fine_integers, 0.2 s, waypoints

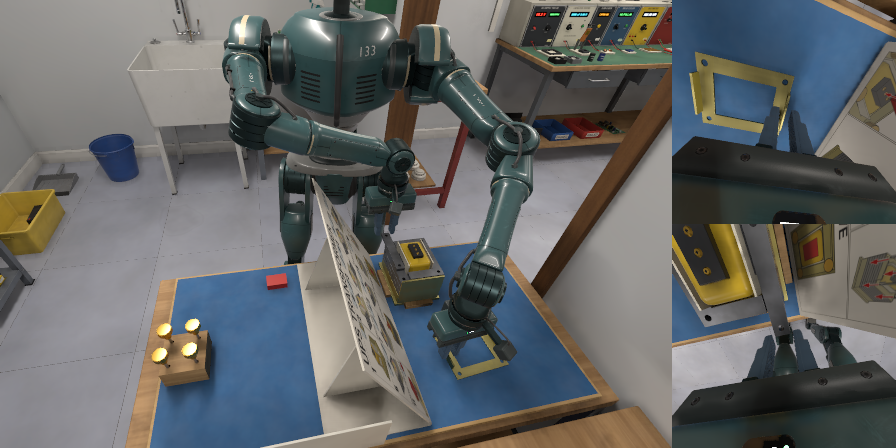R 302 132 103, 0 0 -100, 22 -98 0, 27. L 591 246 40, 0 0 -100, 30 -95 0, 15. Base. Camera 958 -2 693, -75 1 -66, -2 100 4
30205,13195,10305,-31203,-3413,-81,2657,59061,24614,4008,-31021,-4833,-39,1475,0,0,0

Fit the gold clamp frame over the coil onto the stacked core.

29221,13964,10154,-31255,-3609,-60,2657,59111,24590,3047,-31041,-4682,-46,1475,-16,20,-8
